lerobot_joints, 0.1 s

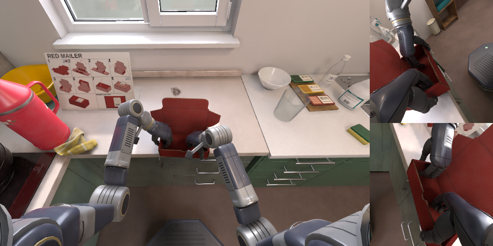R joints -17 11 -2 96 8 -78 -19, 447 -49 822, -8 -11 -99, 79 60 -13, 64, tips 16 6 124, 19 85 125, 4 85 125, -12 81 121, -27 83 110. L joints 2 28 -7 75 34 -100 -80, 476 105 830, 0 11 -99, 2 99 11, 8, tips 16 -34 124, 23 -56 124, 4 -57 123, -12 -58 120, -27 -57 109. Torso joints 613. Base. Head 0 52. Camera 106 0 1467, 61 0 -79, 0 -100 0
{"right_j1.pos": -17.5, "right_j2.pos": 11.1, "right_j3.pos": -1.6, "right_j4.pos": 96.0, "right_j5.pos": 7.8, "right_j6.pos": -78.2, "right_j7.pos": -18.8, "right_grip.pos": 66, "right_thumb_x.pos": 16.3, "right_thumb_y.pos": 6.2, "right_thumb_z.pos": 124.2, "right_index_x.pos": 18.5, "right_index_y.pos": 85.1, "right_index_z.pos": 124.8, "right_middle_x.pos": 4.1, "right_middle_y.pos": 84.5, "right_middle_z.pos": 124.8, "right_ring_x.pos": -12.5, "right_ring_y.pos": 81.5, "right_ring_z.pos": 121.5, "right_little_x.pos": -27.3, "right_little_y.pos": 83.1, "right_little_z.pos": 109.6, "left_j1.pos": 2.2, "left_j2.pos": 28.4, "left_j3.pos": -6.6, "left_j4.pos": 75.2, "left_j5.pos": 34.1, "left_j6.pos": -99.7, "left_j7.pos": -80.3, "left_grip.pos": 8, "left_thumb_x.pos": 15.5, "left_thumb_y.pos": -34.0, "left_thumb_z.pos": 123.7, "left_index_x.pos": 22.7, "left_index_y.pos": -56.4, "left_index_z.pos": 123.7, "left_middle_x.pos": 4.1, "left_middle_y.pos": -57.3, "left_middle_z.pos": 123.4, "left_ring_x.pos": -11.9, "left_ring_y.pos": -58.0, "left_ring_z.pos": 120.4, "left_little_x.pos": -27.1, "left_little_y.pos": -56.6, "left_little_z.pos": 108.7, "t1.pos": 612.5, "forward.pos": 0.0, "left.pos": 0.0, "turn_left.pos": 0.0, "pan.pos": 0.0, "tilt.pos": 52.0}

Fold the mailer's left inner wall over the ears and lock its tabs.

{"right_j1.pos": -17.6, "right_j2.pos": 11.6, "right_j3.pos": -1.8, "right_j4.pos": 94.1, "right_j5.pos": 7.4, "right_j6.pos": -79.2, "right_j7.pos": -19.1, "right_grip.pos": 65, "right_thumb_x.pos": 14.7, "right_thumb_y.pos": 8.3, "right_thumb_z.pos": 124.2, "right_index_x.pos": 20.6, "right_index_y.pos": 86.9, "right_index_z.pos": 125.5, "right_middle_x.pos": 4.2, "right_middle_y.pos": 84.0, "right_middle_z.pos": 124.7, "right_ring_x.pos": -12.5, "right_ring_y.pos": 81.5, "right_ring_z.pos": 121.4, "right_little_x.pos": -27.5, "right_little_y.pos": 83.1, "right_little_z.pos": 109.6, "left_j1.pos": 2.5, "left_j2.pos": 28.4, "left_j3.pos": -6.0, "left_j4.pos": 74.9, "left_j5.pos": 35.4, "left_j6.pos": -99.7, "left_j7.pos": -80.9, "left_grip.pos": 10, "left_thumb_x.pos": 15.5, "left_thumb_y.pos": -32.5, "left_thumb_z.pos": 123.2, "left_index_x.pos": 23.7, "left_index_y.pos": -58.7, "left_index_z.pos": 123.6, "left_middle_x.pos": 4.1, "left_middle_y.pos": -59.6, "left_middle_z.pos": 123.4, "left_ring_x.pos": -12.0, "left_ring_y.pos": -60.4, "left_ring_z.pos": 120.4, "left_little_x.pos": -27.1, "left_little_y.pos": -59.0, "left_little_z.pos": 108.7, "t1.pos": 612.1, "forward.pos": 0.0, "left.pos": 0.1, "turn_left.pos": 0.0, "pan.pos": -0.1, "tilt.pos": 52.0}
